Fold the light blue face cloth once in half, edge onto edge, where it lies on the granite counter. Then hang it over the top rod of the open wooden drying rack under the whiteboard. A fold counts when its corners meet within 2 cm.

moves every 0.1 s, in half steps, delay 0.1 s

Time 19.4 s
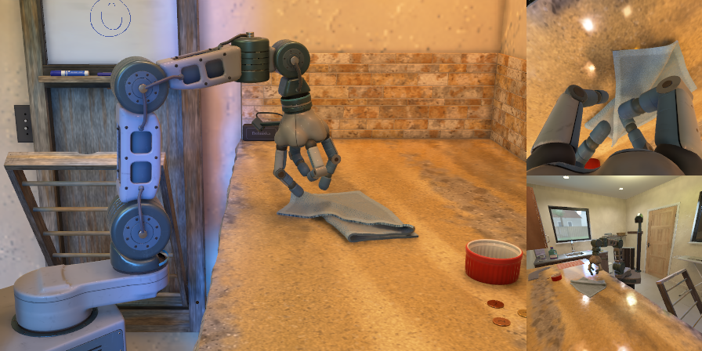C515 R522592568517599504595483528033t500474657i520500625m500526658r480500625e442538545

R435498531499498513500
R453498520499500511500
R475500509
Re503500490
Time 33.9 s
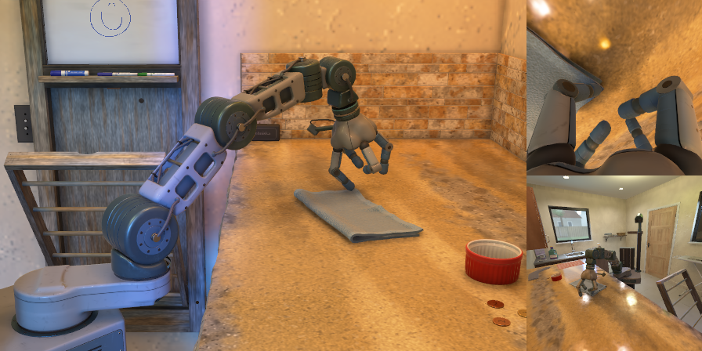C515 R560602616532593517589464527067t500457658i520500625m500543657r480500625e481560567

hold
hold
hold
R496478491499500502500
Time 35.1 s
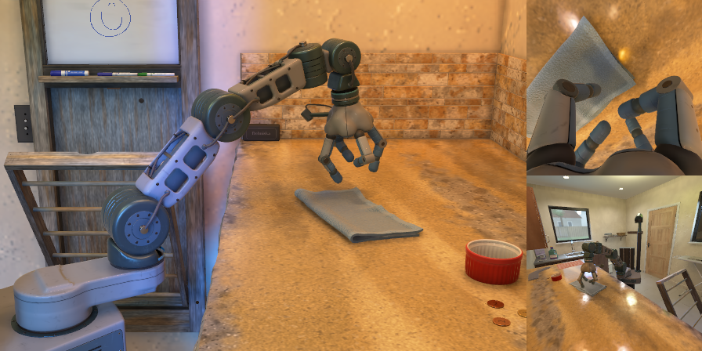C515 R551594601517598509593481531067t500457658i520500625m500543657r480500625e479556568

hold
hold
hold
R489510483496500507500
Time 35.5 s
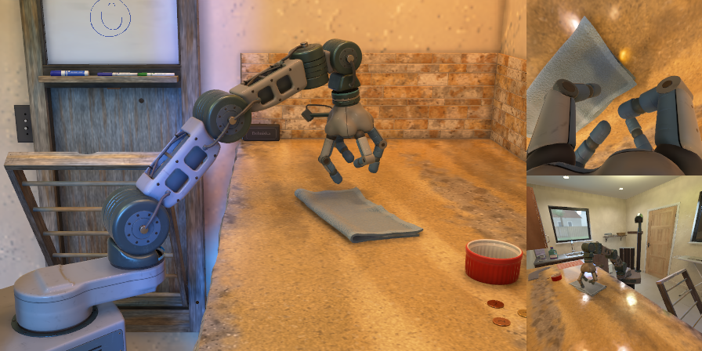C515 R551594601516598509593482531067t500457658i520500625m500543657r480500625e479557568

R479524463492500514500
R474528452490502518500
R473528453490502518500
R477532462494500515500
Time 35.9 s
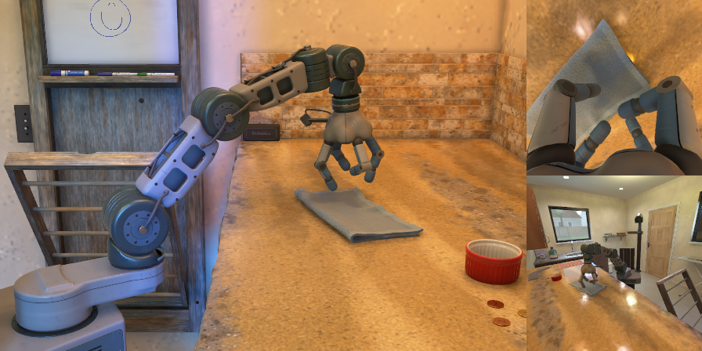C515 R547598595508600504594491532067t500457658i520500625m500543657r480500625e478555566

R482532474496500511500
R490520485
hold
hold
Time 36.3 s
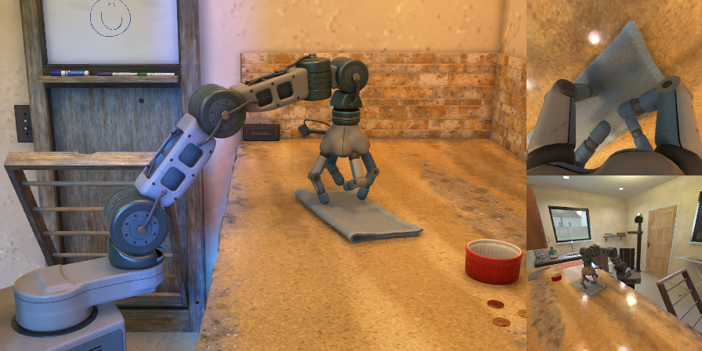C515 R543604589500600501595500531067t500457658i520500625m500543657r480500625e477553564

hold
hold
R500504500
R500510500
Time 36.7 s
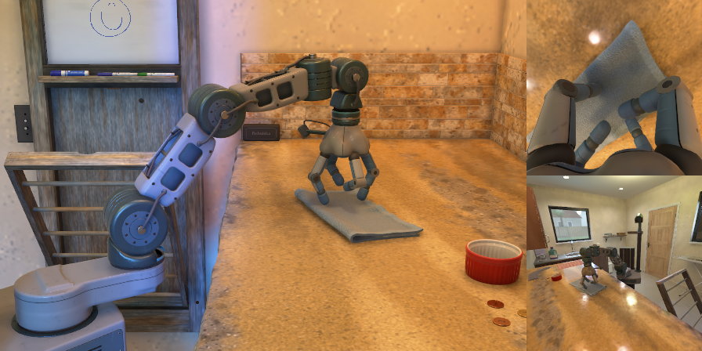C515 R543604588500600501595500531067t500457658i520500625m500543657r480500625e477553564

R500512500
R500512500
R500512500
R500512500e502498492
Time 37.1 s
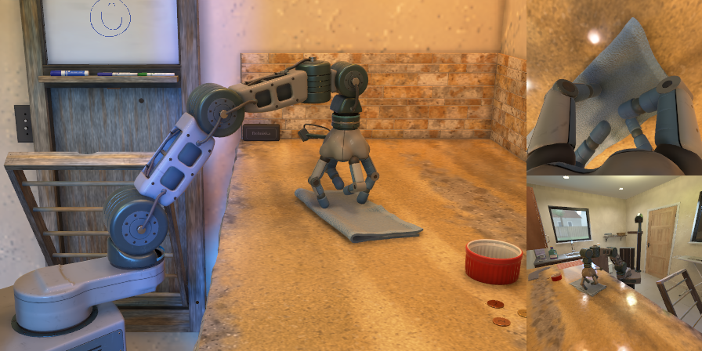C515 R543607588500600500595500531067t500457658i520500625m500543657r480500625e476553564

R500500500e501500498
hold
hold
hold
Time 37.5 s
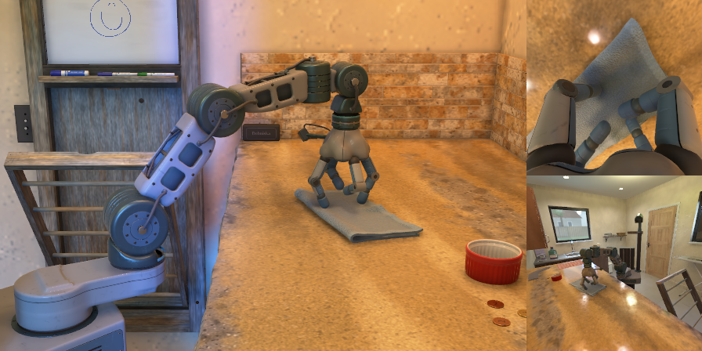C515 R543607589500600501595500531067t500457658i520500625m500543657r480500625e477553564

hold
hold
R500504500
R500506500
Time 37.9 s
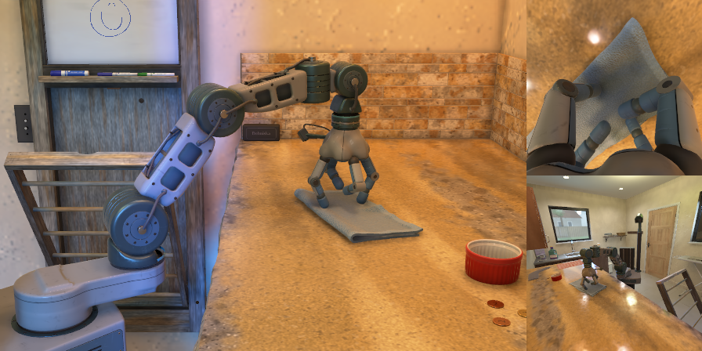C515 R543607588500600501595500531067t500457658i520500625m500543657r480500625e476553564

R500506500
hold
hold
Rt500510500m500492501e506500489
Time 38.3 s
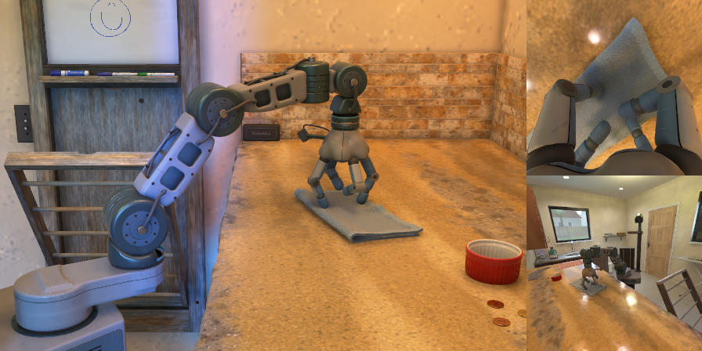C515 R543607588500600501595500531067t500458657i520500625m500543657r480500625e476553564

Rt500508504m500494502
Rt500509504m500494502
Rt500511502m500493501
Rt500515499m500491500
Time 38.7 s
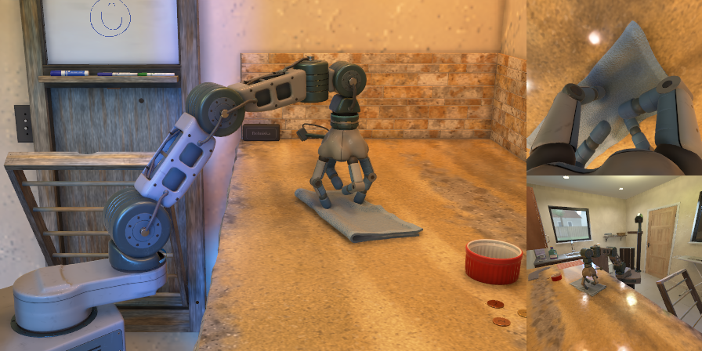C515 R543606588500600501595500531053t500466661i520500625m500538659r480500625e477553562

Rt500517497m500490499
R507510504498500499500t500518496m500490499
R505508503t500517494m500490499
Rt500516494m500490498
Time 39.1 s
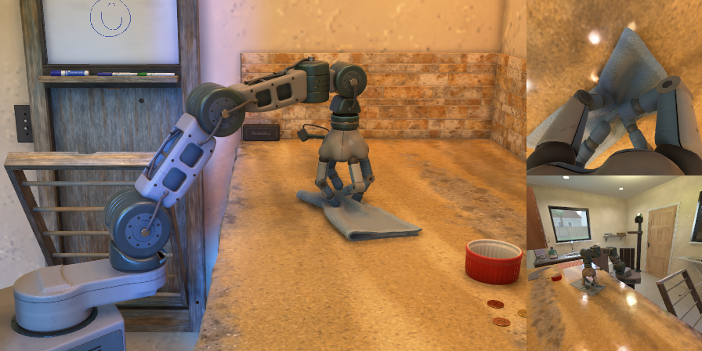C515 R543607588500600501595500531022t500487657i520500625m500528658r480500625e477553562

Rm500490498
Rm500490497
Rm500489497
R500502500
R502478501502500496500m500489497
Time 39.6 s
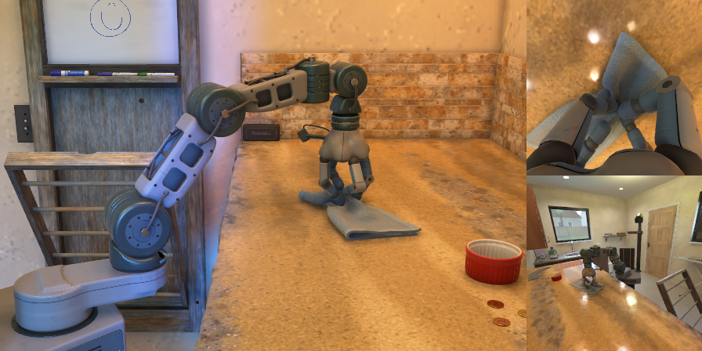C515 R543607588501600501595499531010t500495655i520500625m500524658r480500625e477553562

R505452503503500490500m500489496
R505428503505500487500m500488496
R504418505506500485500m500487495
R501416507507500483500
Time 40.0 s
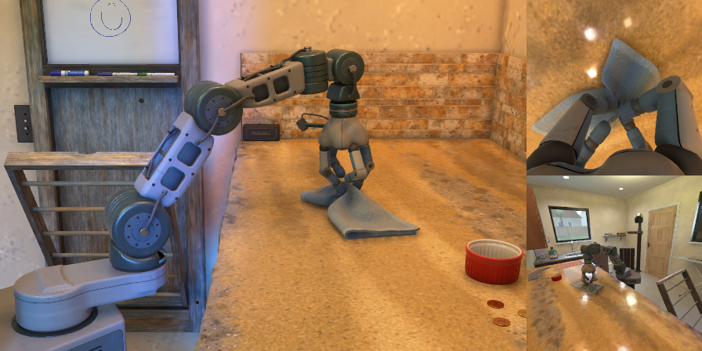C515 R544598589507600503595493531010t500494655i520500625m500523658r480500625e475551561

R495418513509498480500m500487495
R487420520512498479500
R479422525513498477500
R479424525513500477500m500486494
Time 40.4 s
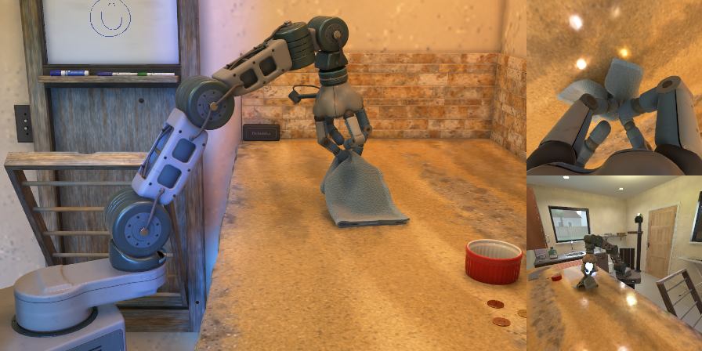C515 R544580592521597510592477531009t500495655i520500625m500523659r480500625e471548560

R477428526512500479500
R481438522511498481500
R487454516508498486500
R493474508504500493500
